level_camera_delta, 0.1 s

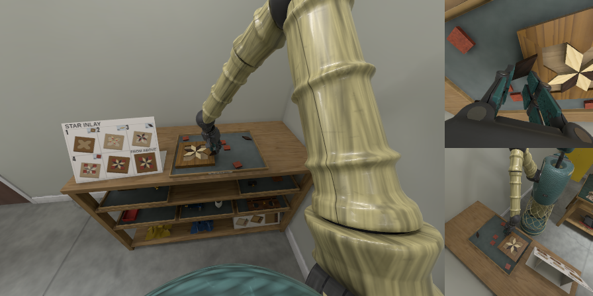R -39 527 669, 16 94 30, -90 1 43, 28. Camera 612, 0 62 78, 100 0 0

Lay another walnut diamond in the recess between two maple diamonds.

R468500501501482501472
